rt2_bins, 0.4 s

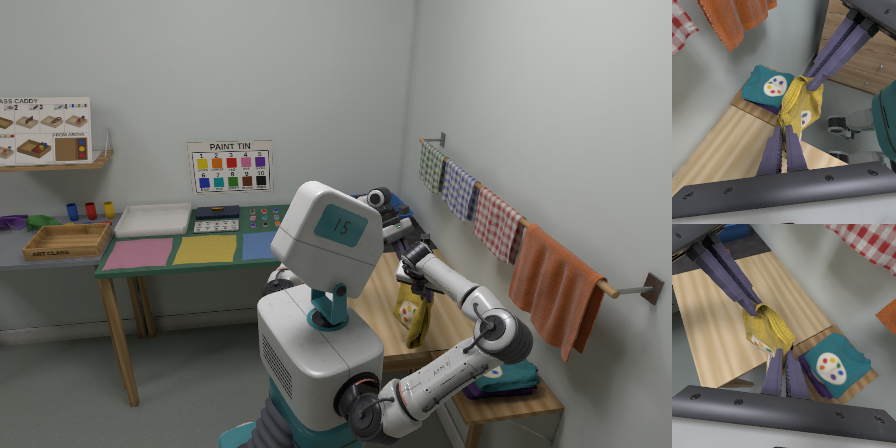R 413 31 267, 50 33 -80, 54 -84 0, 7. L 454 145 267, 15 -57 -81, -97 -26 0, 8. Base. Camera -377 -773 1024, 46 77 -44, 86 -50 2

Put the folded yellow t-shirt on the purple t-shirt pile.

0 140 75 132 133 121 123 241 140 76 132 121 126 132 240 128 128 128
